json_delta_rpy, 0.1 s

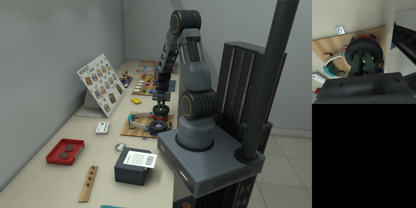R 33 -361 69, 0 0 -100, -85 53 0, 11. Base. Camera 531 601 621, -39 -81 -44, -91 42 3

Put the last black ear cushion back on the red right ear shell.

{"arm": {"position": {"x": -0.2, "y": 0.3, "z": -1.5}, "grip": 0.13}}
